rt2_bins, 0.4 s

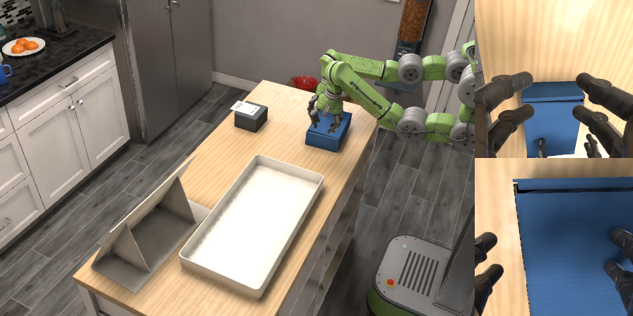R 626 -38 964, -1 0 -100, -100 -9 1, 108, tips 18 -62 147, 18 62 147, -18 61 147, -18 -62 146. L 549 197 1073, 14 -10 -99, 99 10 13, 40, tips 19 28 146, 18 -28 146, -18 -28 146, -18 28 147. Base. Camera 95 1631 2133, 39 -66 -64, -87 -50 -1

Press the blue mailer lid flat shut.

0 128 128 123 128 127 128 66 128 128 128 128 128 128 128 128 128 128 128 128 128 128 128 128 128 128 173 128 128 128 128 128 128 128 128 128 128 128 128 128 128 128
